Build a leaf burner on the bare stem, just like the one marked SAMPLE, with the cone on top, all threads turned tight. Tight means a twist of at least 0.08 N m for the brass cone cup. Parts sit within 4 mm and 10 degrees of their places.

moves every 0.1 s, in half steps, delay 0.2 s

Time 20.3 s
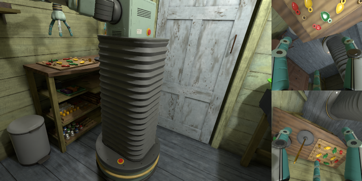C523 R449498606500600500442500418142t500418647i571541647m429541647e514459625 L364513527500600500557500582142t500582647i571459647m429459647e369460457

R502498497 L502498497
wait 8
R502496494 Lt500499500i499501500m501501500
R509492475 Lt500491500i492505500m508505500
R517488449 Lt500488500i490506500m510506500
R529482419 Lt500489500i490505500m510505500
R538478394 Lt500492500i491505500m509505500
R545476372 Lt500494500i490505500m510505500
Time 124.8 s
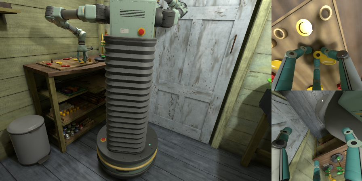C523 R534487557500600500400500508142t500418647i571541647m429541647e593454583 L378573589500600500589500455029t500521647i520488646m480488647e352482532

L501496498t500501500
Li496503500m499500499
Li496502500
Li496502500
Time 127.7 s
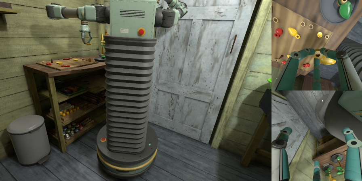C523 R534487557500600500400500508142t500418647i571541647m429541647e593454583 L385531599501600500590500543020t500519646i512493646m482489646e353477536

L520430520500424500500
L520430520500424500500
L519430522500424500500
L523432527500424500500
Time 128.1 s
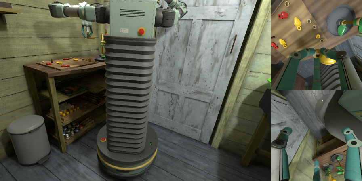C523 R534487557500600500400500508142t500418647i571541647m429541647e593454584 L389517604500600500554500584020t500519646i512493646m482489646e355473543

L526434529500424500500
L530440534500422500500i490504496
L533444538500424500500
L536452543500424500500e534466558
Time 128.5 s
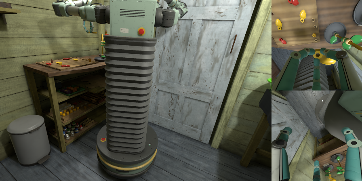C523 R534487557500600500400500508142t500418647i571541647m429541647e593454584 L393505609500600500508500600020t500519646i512493646m482489646e358470551

L539460547500424500500e534466553
L543468552500424500500e539468557
L547476557500424500500e545476563
L554484567502428501500e552484570
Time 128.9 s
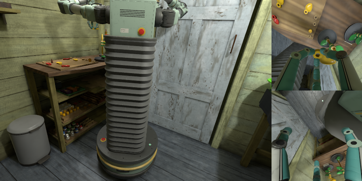C523 R534487557500600500400500508142t500418647i571541647m429541647e593454584 L399497618501600500460500591020t500519646i511493646m481489646e363464561

L560490573502434501500e560480573
L558494572502452501500
L551496562500472500500t500494498i493504496m509505496
L533496538t500495498i494503497m507504497
